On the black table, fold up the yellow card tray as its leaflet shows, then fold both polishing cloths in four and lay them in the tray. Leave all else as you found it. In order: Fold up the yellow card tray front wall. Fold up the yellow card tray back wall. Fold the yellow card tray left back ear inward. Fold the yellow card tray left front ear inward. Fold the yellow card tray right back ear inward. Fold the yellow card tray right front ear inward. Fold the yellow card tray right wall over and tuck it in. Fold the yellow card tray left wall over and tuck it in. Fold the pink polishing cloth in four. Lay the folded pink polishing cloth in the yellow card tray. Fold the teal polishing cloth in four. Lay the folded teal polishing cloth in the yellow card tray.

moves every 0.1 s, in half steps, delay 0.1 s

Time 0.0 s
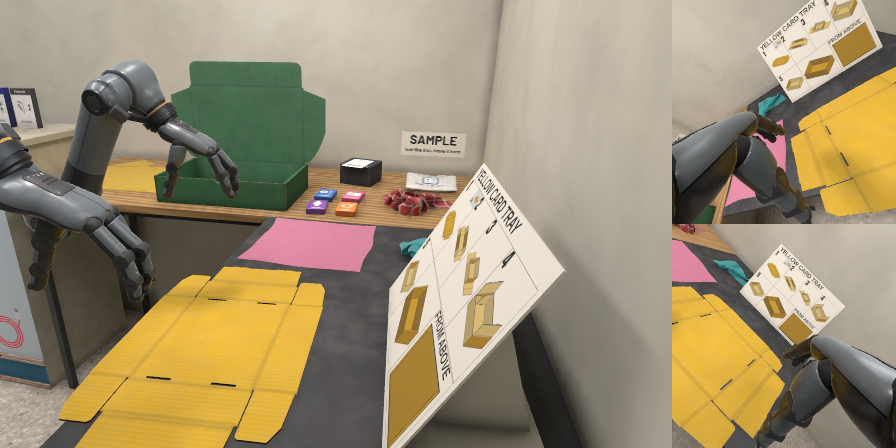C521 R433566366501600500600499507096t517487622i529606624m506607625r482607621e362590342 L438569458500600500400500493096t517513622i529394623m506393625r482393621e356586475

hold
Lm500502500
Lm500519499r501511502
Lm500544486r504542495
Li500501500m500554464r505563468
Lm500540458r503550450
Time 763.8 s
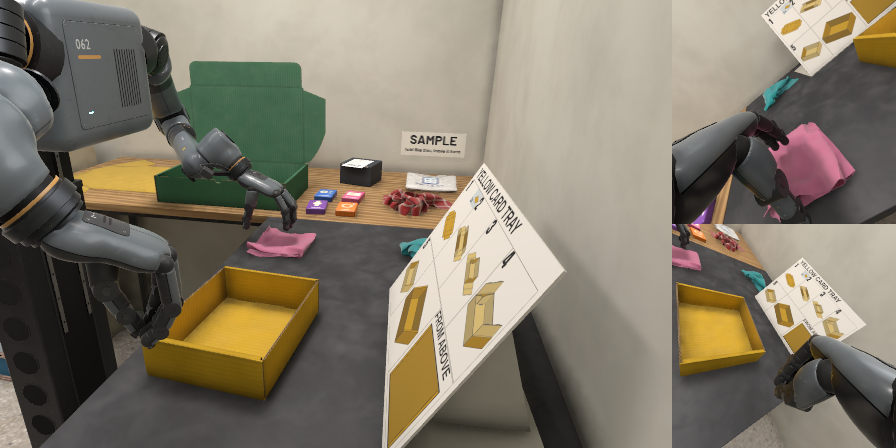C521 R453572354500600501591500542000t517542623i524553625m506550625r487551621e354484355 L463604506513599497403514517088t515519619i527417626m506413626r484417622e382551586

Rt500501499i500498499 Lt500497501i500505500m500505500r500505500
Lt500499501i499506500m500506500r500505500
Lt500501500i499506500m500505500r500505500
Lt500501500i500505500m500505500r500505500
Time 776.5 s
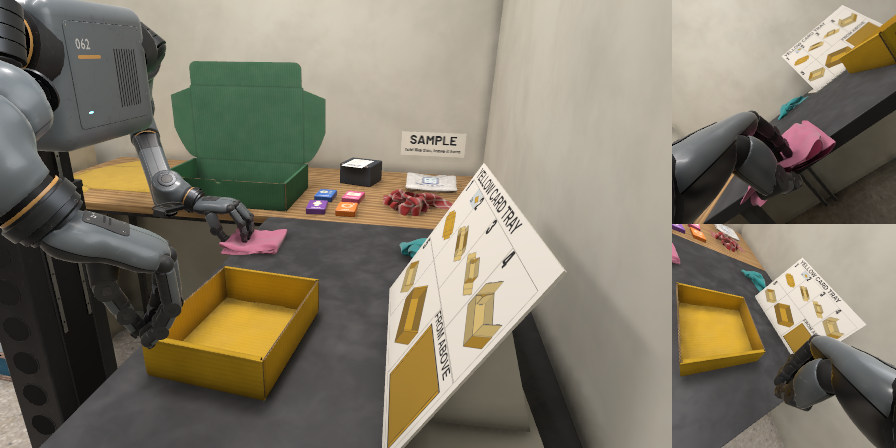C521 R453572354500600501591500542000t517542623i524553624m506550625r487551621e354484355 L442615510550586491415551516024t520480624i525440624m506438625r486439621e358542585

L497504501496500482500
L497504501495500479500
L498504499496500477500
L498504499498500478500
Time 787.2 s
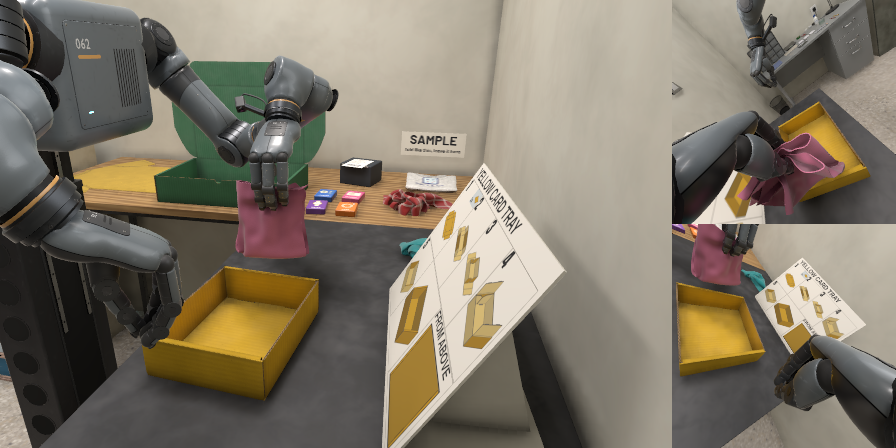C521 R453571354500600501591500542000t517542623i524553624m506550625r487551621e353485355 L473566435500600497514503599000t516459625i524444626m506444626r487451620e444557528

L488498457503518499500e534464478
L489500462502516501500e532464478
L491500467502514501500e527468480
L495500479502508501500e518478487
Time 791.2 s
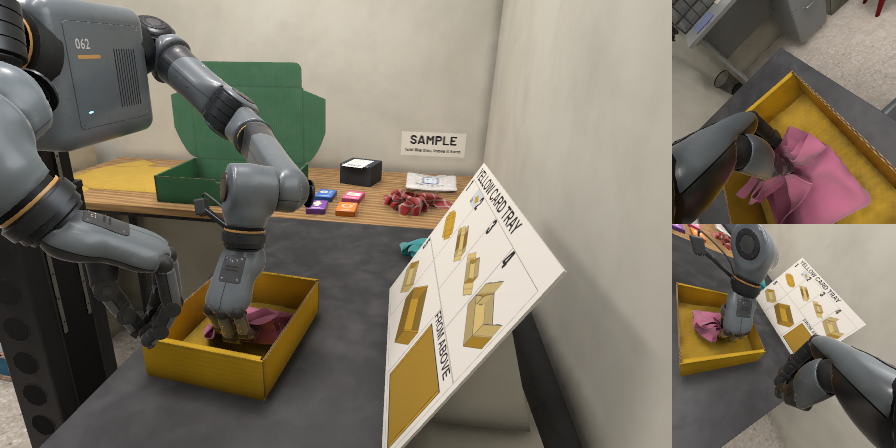C521 R453571354500600501591500542000t517542623i524553624m506550625r487551621e353485355 L464608404511593536527463589000t516459625i524444626m506444626r487451620e447536490

hold
hold
hold
Lt503477491
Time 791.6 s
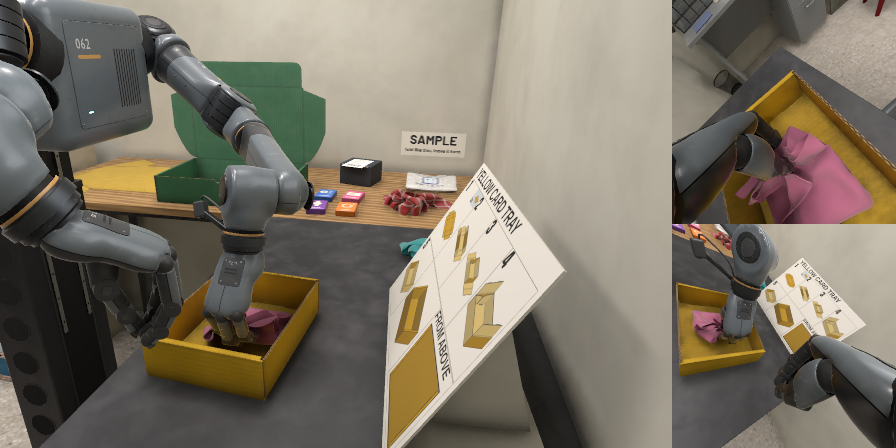C521 R453571354500600501591500542000t517542623i524553624m506550625r487551621e353485355 L464609404511593536527463589000t516459625i524444626m506444626r487451620e447536490

Lt502484494i499509497m500504497r500496501
Lt501502498i500496499m500493498r499486502
Lt501515499i501486499m500484499r498482501
Lt501518500i501486500m500488499r498480500
Lt500519500i501487500m500489500r499488499
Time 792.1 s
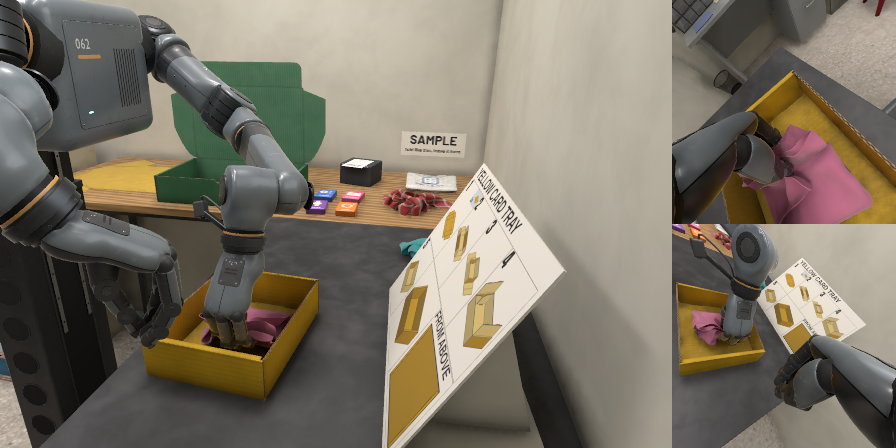C521 R453571354500600501591500542000t517542623i524553624m506550625r487551621e353485355 L464609404511593536527463589016t517467624i525436625m506434625r486436621e447536490

Lt500510500m500495500
hold
Lt500501500
hold
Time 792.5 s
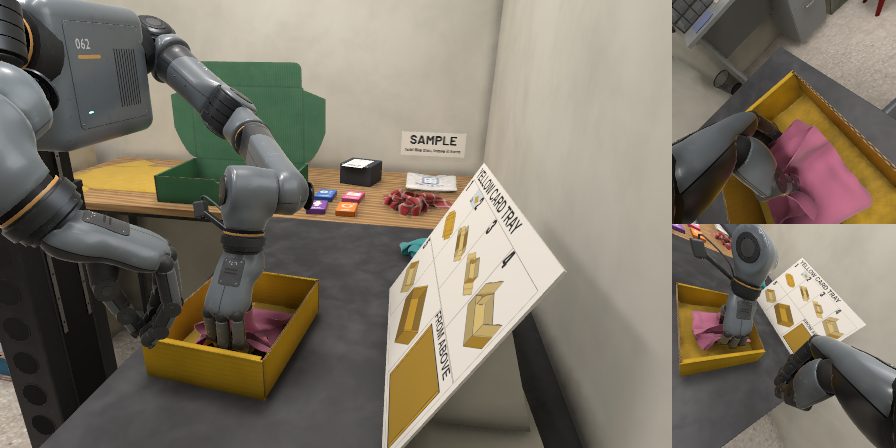C521 R453571354500600501591500542000t517542623i524553624m506550625r487551621e353485355 L464609404511593536527463589037t517480624i526426625m506427625r485427621e447536490

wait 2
L498500499497500501500i500501500
L498498499493500502500e511498511
L499496497491500501500e513498516
L501496498490500503500
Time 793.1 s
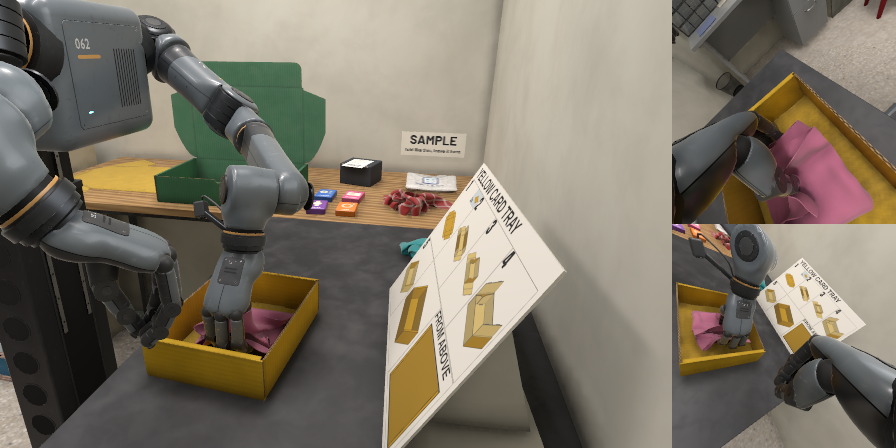C521 R453571354500600501591500542000t517542623i524553624m506550625r487551621e353485355 L464608404510594532527466590037t517480624i526427625m506427625r485427621e449536492

L499498497488500504500e508506518
L500496496486500503500
L498496495486500503500
L498496493487500506500e507504515
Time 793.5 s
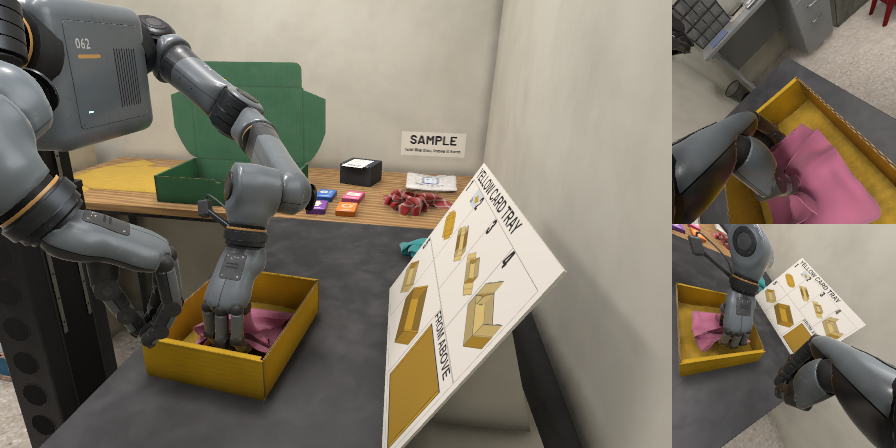C521 R453571354500600501591500542000t517542623i524553624m506550625r487551621e353485355 L464608402508597523528476593037t517480624i526427625m506427625r485427621e450538496

L496498492487500506500
L497496490486500503500e506504513
L495496490486500503500e504504512
L497494490486500503500e504504512
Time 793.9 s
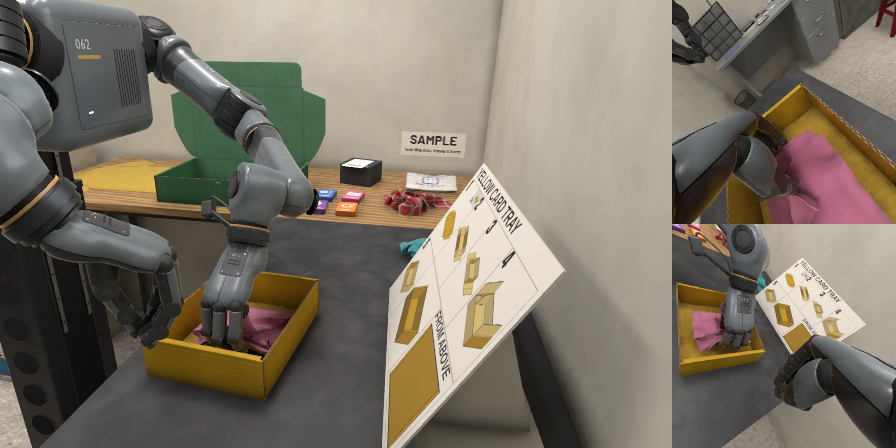C521 R453571354500600501591500542000t517542623i524553624m506550625r487551621e353485355 L463607400505599513529486595037t517480624i526427625m506427625r485427621e451538498

L496494492487500506500e502506511
L500496496492500504500
L499498497496500500500
hold
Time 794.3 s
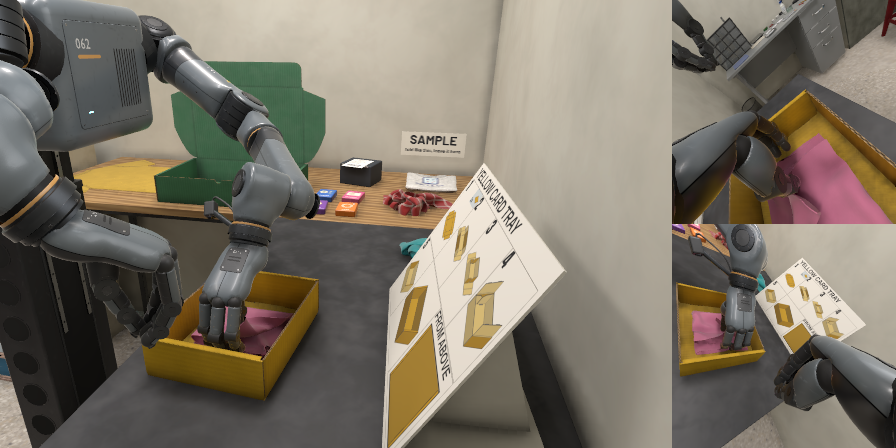C521 R453571354500600501591500542000t517542623i524553624m506550625r487551621e353485355 L462606398502600507529493595037t517480624i526427625m506427625r485427621e451539500

hold
L496500505496502500500
L491502507492506499500
L490504509488506498500
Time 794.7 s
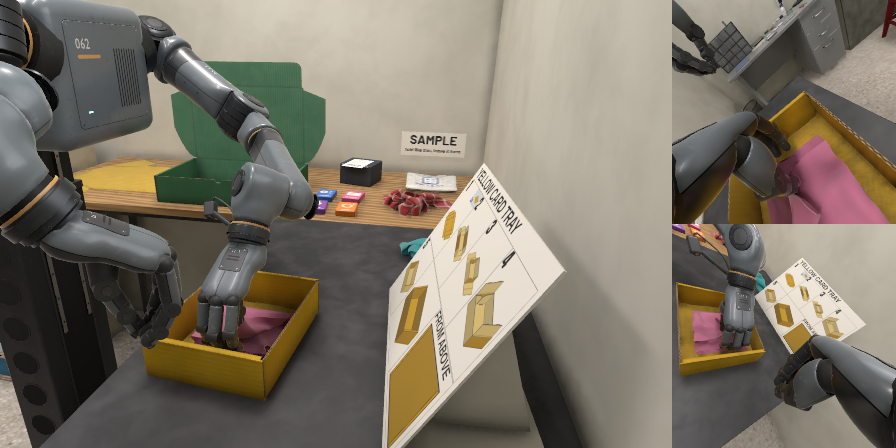C521 R453571354500600501591500542000t517542623i524553624m506550625r487551621e353485355 L461606399503600503531496595037t517480624i526427625m506427625r485427621e452541503

L490502509488506498500
L492502510488506498500
L495502509485508499500
L496504509485508499500
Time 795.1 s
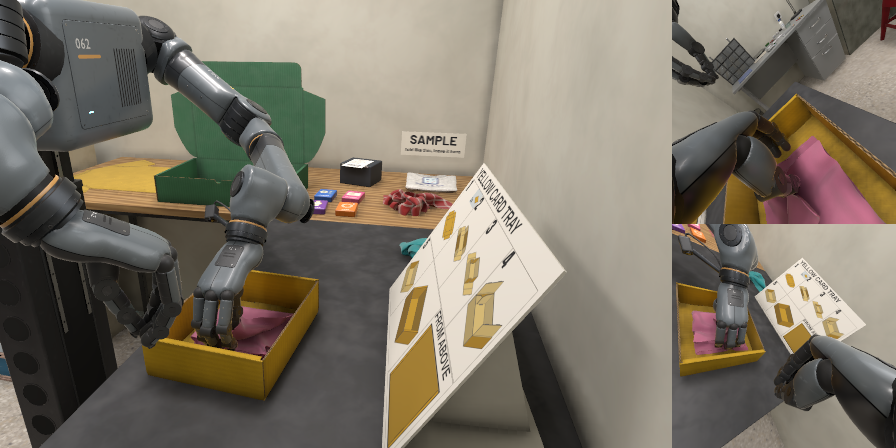C521 R453571354500600501591500542000t517542623i524553624m506550625r487551621e353485355 L460607400504600493536505593037t517480624i526427625m506427625r485427621e451545509

L498504510488506498500
L500504511489504496500
L502504511487504495500
L502502511486506497500
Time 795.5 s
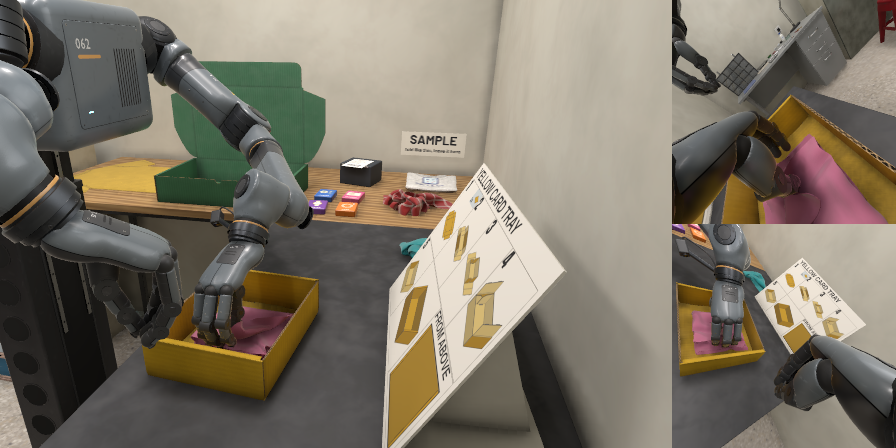C521 R453571354500600501591500542000t517542623i524553624m506550625r487551621e353485355 L460608402507598484540512591037t517480624i526427625m506427625r485427621e450549514

L503502510486506497500
L504502506486506497500
L509502504486504497500
L516500504486504497500
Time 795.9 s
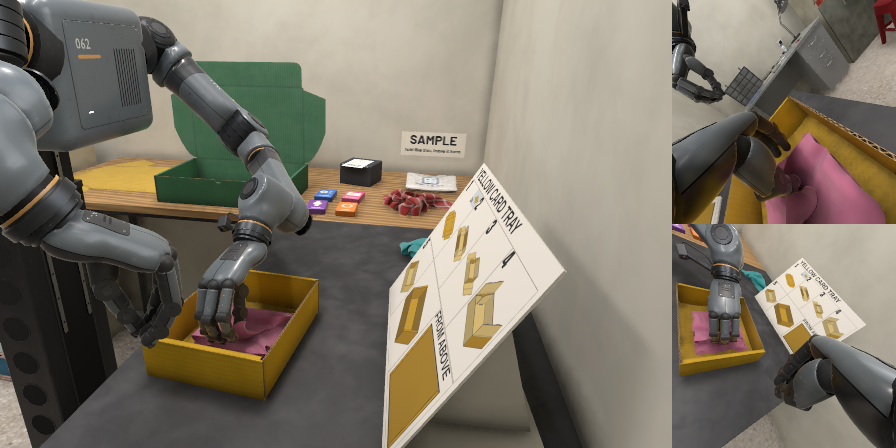C521 R453571354500600501591500542000t517542623i524553624m506550625r487551621e353485355 L461608403508596473544521587037t517480624i526427625m506427625r485427621e447553518

L520500503488504498500
L521500501490506498500
L522500498490508498500
L523498489492508499500
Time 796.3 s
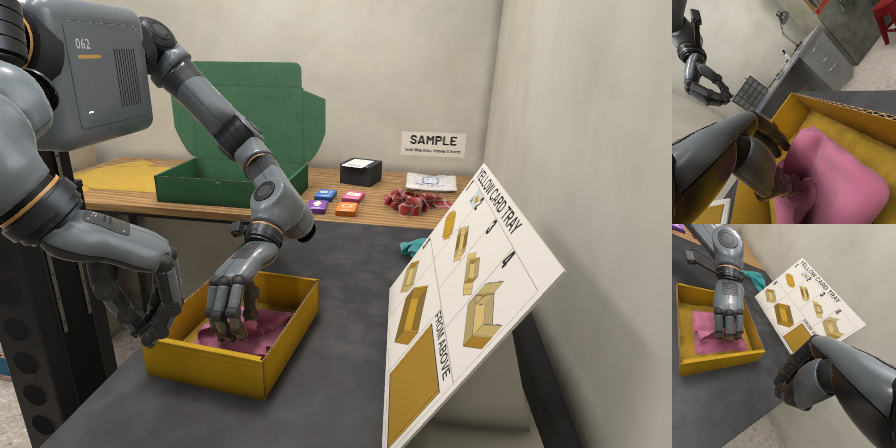C521 R453571354500600501591500542000t517542623i524553624m506550625r487551621e353485355 L465608403508593465548527583037t517480624i526427625m506427625r485427621e445555518

L521498484495510502500
L520498482497510503500
L520500482497508501500
L516500480498508499500
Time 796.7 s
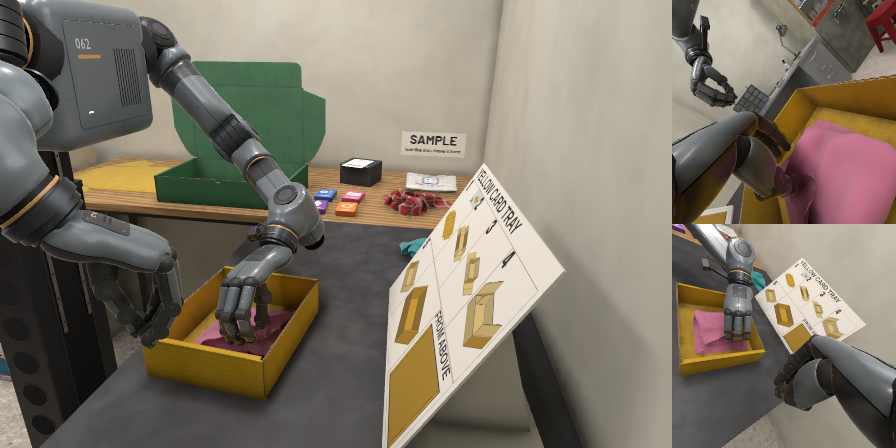C521 R453571354500600501591500542000t517542623i524553624m506550625r487551621e353485355 L469608399503592462553531579037t517480624i526427625m506427625r485427621e444553510

L514498480500506500500
L511500481500506500500e504476461
L509500482e506478466
L506500489500502500500
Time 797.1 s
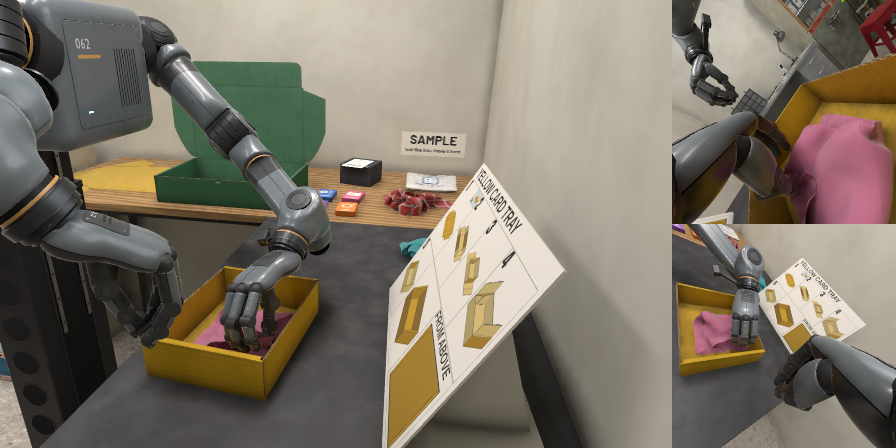C521 R453571354500600501591500542000t517542623i524553624m506550625r487551621e353485355 L472608395501592461557531576037t517480624i526427625m506427625r485427621e445549502

hold
hold
L500500500
L500500500
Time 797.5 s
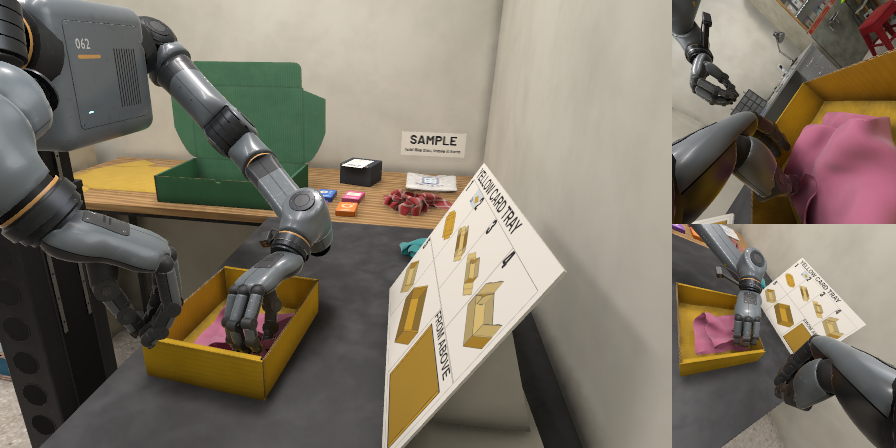C521 R453571354500600501591500542000t517542623i524553624m506550625r487551621e353485355 L472608395501592461557531576037t517480624i526427625m506427625r485427621e445548500

hold
hold
L495480502
L490460505e525492535
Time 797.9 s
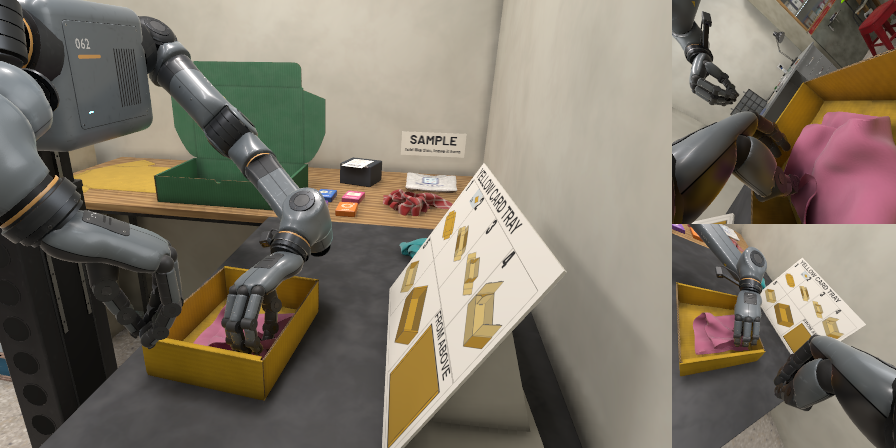C521 R453571354500600501591500542000t517542623i524553624m506550625r487551621e353485355 L472606395501592461557531576037t517480624i526427625m506427625r485427621e446548502

L489450511e531488544
L490450515e526490540
L494452517502496501500
L496458516506492502500
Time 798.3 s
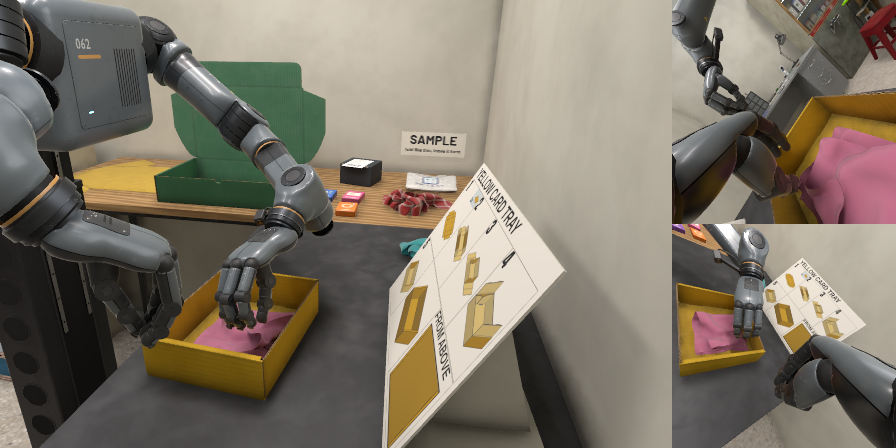C521 R453571354500600501591500542000t517542623i524553624m506550625r487551621e353485355 L470596397502592462556530577037t517480624i526427625m506427625r485427621e452546511

L498464516507486505500
L500466517509482505500
L500468522509482505500
L502470522509484505500
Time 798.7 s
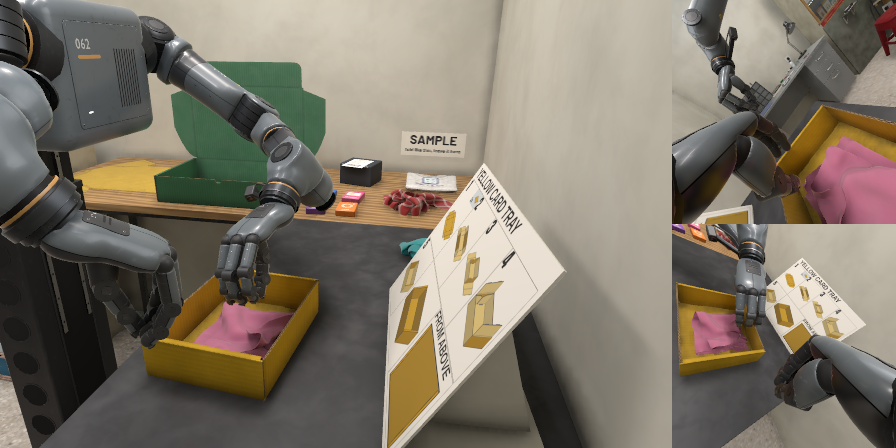C521 R453571354500600501591500542000t517542623i524553624m506550625r487551621e353485355 L470588401504595468545527585037t517480624i526427625m506427625r485427621e456541518

L507474522509484505500
L507476520509484505500
L507480520509484505500
L509482521509484505500
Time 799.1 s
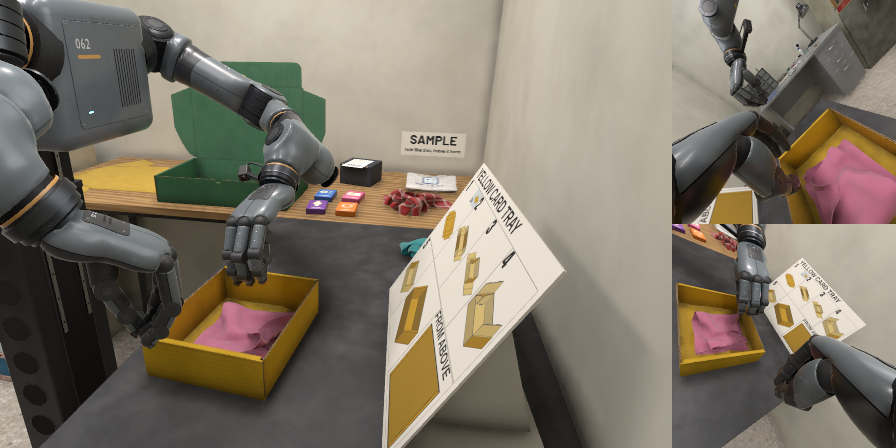C521 R453571354500600501591500542000t517542623i524553624m506550625r487551621e353485355 L471584405504596474535523591037t517480624i526427625m506427625r485427621e460537522

L511486523507486505500
L511490521507486503500
L510494519506488502500
L509496516505490504500
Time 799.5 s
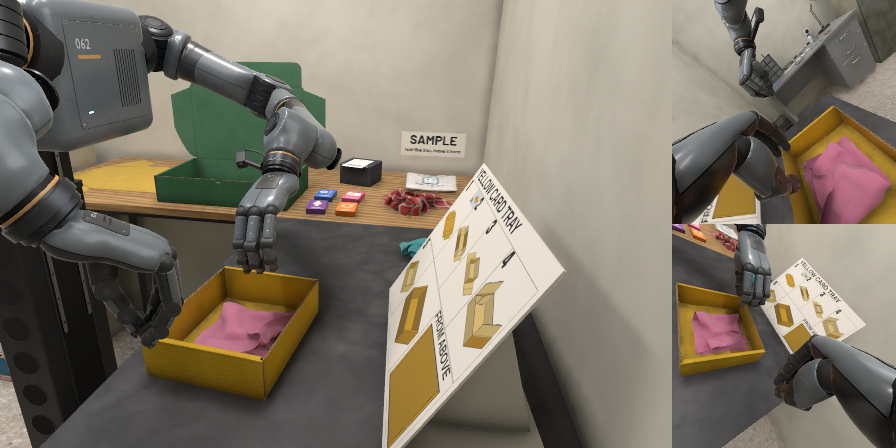C521 R453571354500600501591500542000t517542623i524553624m506550625r487551621e353485355 L474581411504598480523519596037t517480624i526427625m506427625r485427621e463531528

L507498511
R500500500
hold
L500500500
R501500503498502499500 L501498503
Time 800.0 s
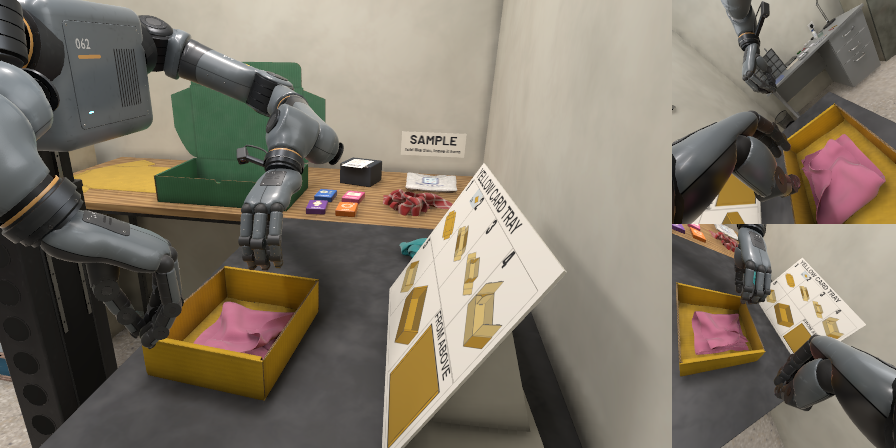C521 R453571354500600501591500542000t517542623i524553624m506550625r487551621e353485355 L475581412503598481520518596037t517480624i526427625m506427625r485427621e463530529

R503500516499508497500t501500500i500499500m500501500r500502500 L509484521502496501500
R504500534501516496500t500497501i500502500m500505500r500504500 L518468543503492503500
R505500543502520494500t500494501i500504500m500507500r499506500 L524460556502492505500
R507502545500520494500 L525462559502492505500
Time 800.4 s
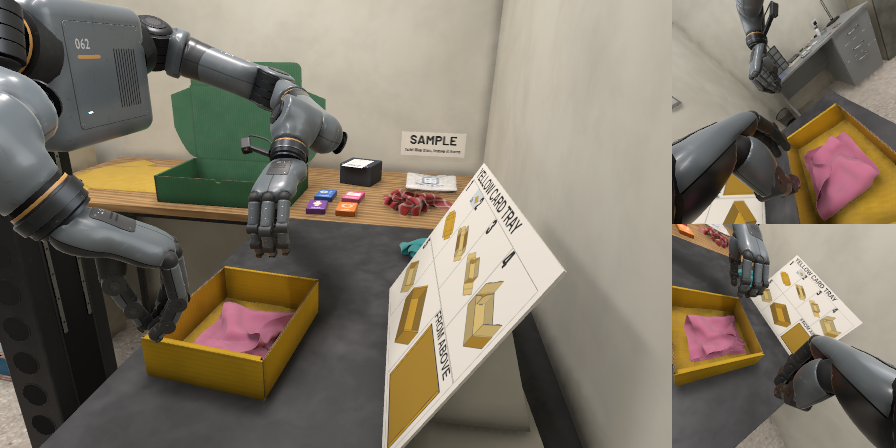C521 R454572359502600501595498532000t517539623i524555624m506555625r487555621e352484356 L478575419502598483516517597037t517480624i526427625m506427625r485427621e464526535

R507504543500520494500 L525468559502492505500
R507504543502520494500 L525476559502492505500
R509506544502520494500 L525484559502492505500
R510506547502522494500 L524490560500492504500
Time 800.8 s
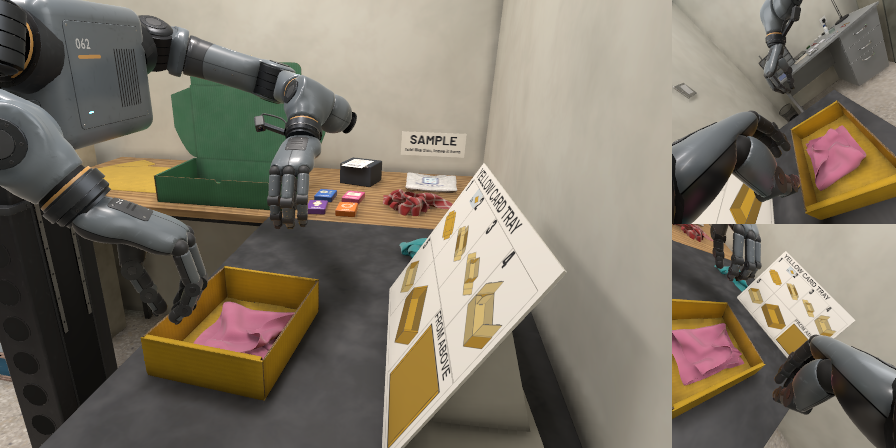C521 R456573368506600501598494518005t517536624i524557625m506558625r486558621e351483356 L484570432500599484509516598037t517480624i526427625m506427625r485427621e463523546

R510506547503522493500 L524494562501492503500
R510508547501520492500e509518493 L523496564502492501500
R513512545500518494500e524508488 L523498564502492501500
R514516548500516494500e542502486 L524500562502492501500
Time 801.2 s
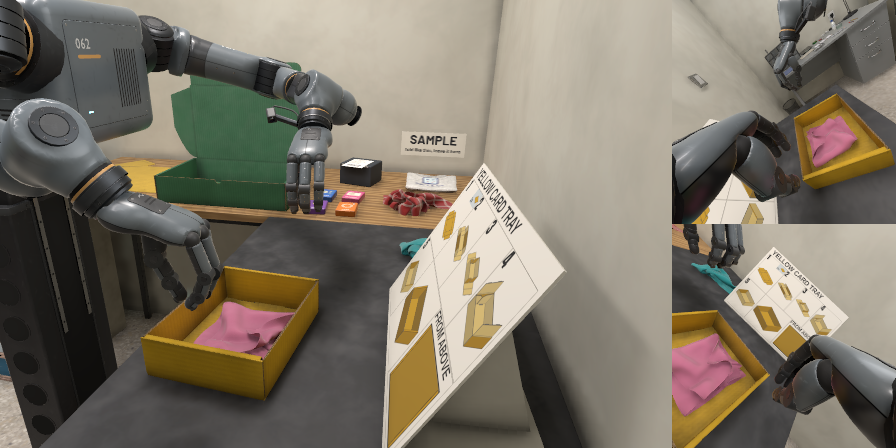C521 R458574378511599500599489503005t517536624i524557625m506558625r486558621e354487355 L489569446500599485503515599037t517480624i526427625m506427625r485427621e460522557

R516520549498516493500e560490482 L522498560502492501500
R518526549498516493500e580484481 L522498560500494500500
R518530548500516494500 L519500558500494500500
R517532545500516494500 L519500556502494501500
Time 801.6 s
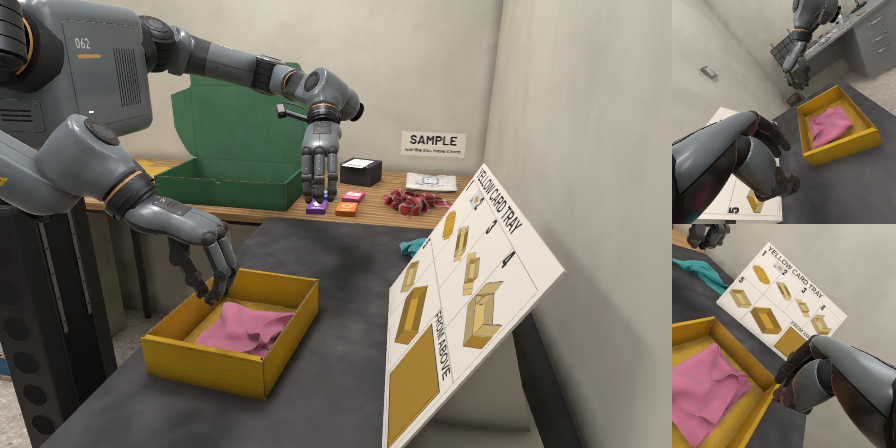C521 R462580389515599498598485491005t517536624i524557625m506558625r486558621e370484351 L493569459501599485498515599037t517480624i526427625m506427625r485427621e455521567

R515534540500516494500e592510494 L518498554502494501500
R513534535500514494500e579520495 L516500549502494501500
R508534529500512494500e566530499 L513500545500494500500
R507532522500512494500e556528500 L511500538500496500500
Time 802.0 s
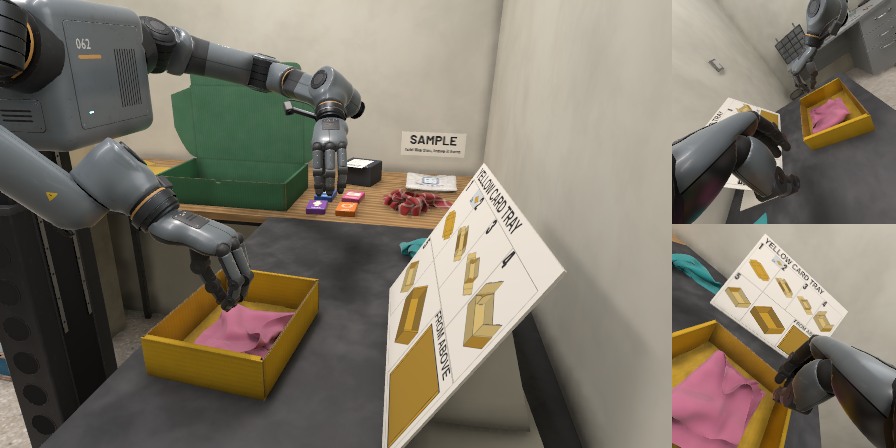C521 R465587396519598496596480480005t517536624i524557625m506558625r486558621e387488350 L497568469501599486493514599037t517480624i526427625m506427625r485427621e451519573

R504536517500510496500e545534500 L506500524
R506536513500506496500e537540503
R505538510499506497500e528540500
R502538505499506497500e523542502 L500500500
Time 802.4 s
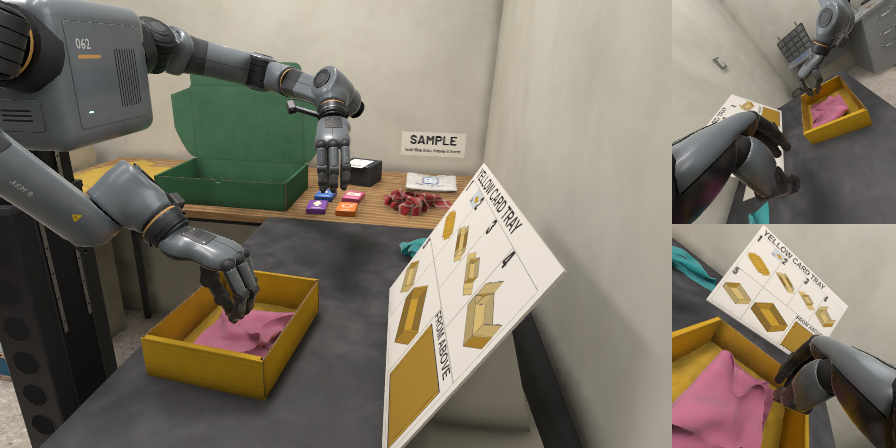C521 R466595399522597495594478474005t517536624i524557625m506558625r486558621e396496350 L498568472501599486492514599037t517480624i526427625m506427625r485427621e449519575

R500536504499504497500e518538503
R500530504499504497500e516530502
R501518503 L500500500
hold
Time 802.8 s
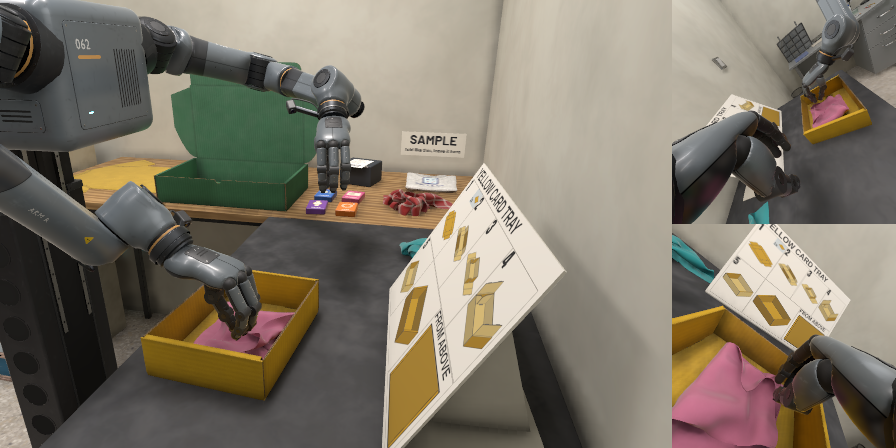C521 R466601400523597493593476472005t517536624i524557625m506558625r486558621e399502350 L498568473501599486492514599037t517480624i526427625m506427625r485427621e449519575

hold
hold
R502510501
R506518502501500503500
R506524500502500507500
